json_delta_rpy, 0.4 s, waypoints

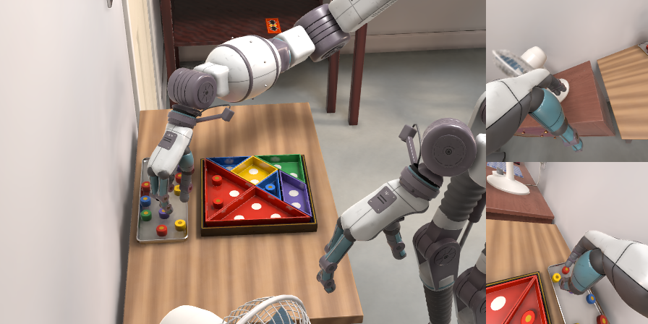R 766 -162 78, -1 13 -99, 89 46 5, 16, tips 21 32 153, 23 84 155, 8 54 92. L 591 317 247, 0 0 -100, -100 0 0, 119, tips 21 13 152, 30 -130 154, 6 -130 154. Base. Camera 1117 1041 1132, -31 -73 -61, -91 40 -1

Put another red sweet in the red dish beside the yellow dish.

{"right": {"position": {"x": 42.0, "y": 5.2, "z": -25.5}, "rotation": {"roll": 1.9, "pitch": 1.2, "yaw": -5.2}, "grip": 0.15, "thumb": {"thumb_x": -0.2, "thumb_y": 0.2, "thumb_z": 0.0}, "index": {"index_x": -0.1, "index_y": -0.1, "index_z": 0.0}, "middle": {"middle_x": -0.4, "middle_y": 0.2, "middle_z": -0.7}}, "left": {"position": {"x": 0.0, "y": -0.6, "z": 0.8}, "rotation": {"roll": -0.1, "pitch": 0.0, "yaw": 0.0}, "thumb": {"thumb_x": -0.1, "thumb_y": 0.0, "thumb_z": 0.0}}, "base": {"forward": -0.2, "left": 0.1, "turn_left": 0.0}}
